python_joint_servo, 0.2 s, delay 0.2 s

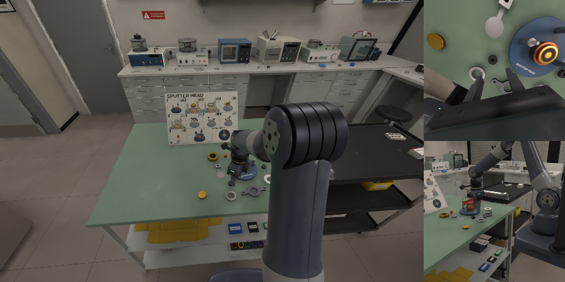R joints -9 34 92 0 54 -52, 487 69 68, -1 0 -100, 87 -48 0, 52. Torso joints 499. Base. Head 2 40. Camera 25 158 674, 76 3 -65, 4 -100 0
arm.servo_j([-0.160, 0.594, 1.604, -0.004, 0.949, -0.903])
arm.gripper.move(0.052)
torso.move(0.499)
base.move(0.000, 0.000, 0.000)
head.move(0.044, 0.704)

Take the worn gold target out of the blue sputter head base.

arm.servo_j([-0.065, 0.739, 1.294, -0.006, 1.113, -0.997])
